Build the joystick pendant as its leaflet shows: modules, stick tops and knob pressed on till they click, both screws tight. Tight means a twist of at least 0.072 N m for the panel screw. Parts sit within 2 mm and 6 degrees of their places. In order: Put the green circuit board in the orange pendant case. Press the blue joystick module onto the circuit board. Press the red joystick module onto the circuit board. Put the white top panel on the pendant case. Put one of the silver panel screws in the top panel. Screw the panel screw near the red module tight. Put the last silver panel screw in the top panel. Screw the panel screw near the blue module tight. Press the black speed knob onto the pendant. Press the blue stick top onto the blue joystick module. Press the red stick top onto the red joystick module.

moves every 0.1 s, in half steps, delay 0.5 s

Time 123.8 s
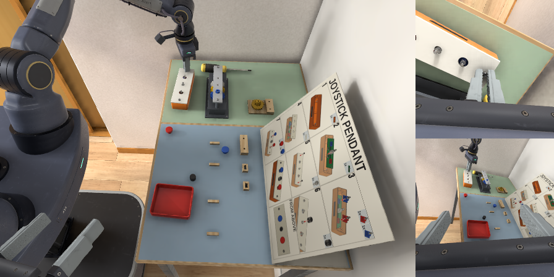C556 R450602282534532588589460480110e374535254 L481671449500600500469500595017e408585454

L499498498500398500500
L500498500500386500500
L497496499500384500500
L497498499500384500500
L497496499502382499500
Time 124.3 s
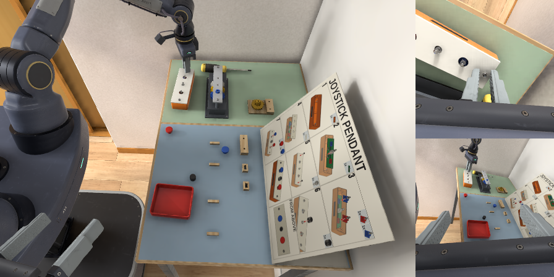C556 R450602282534532588589460480110e374535254 L481671449500600500459500591016e409584453

L497498499500384500500
L497498499500386500500
L498498501500382500500
L499498498500384500500
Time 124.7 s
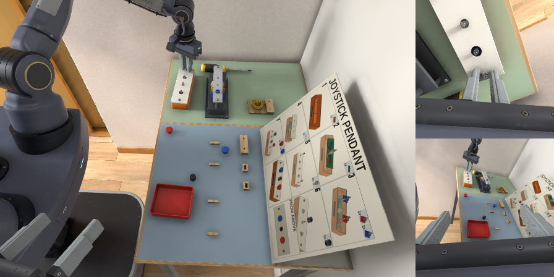C556 R450602282534532588589460480110e374535254 L481671449500600500406500534016e410579450

L499498498502384499500
L497498499502384499500
L497496499500384500500
L497498499499386498500
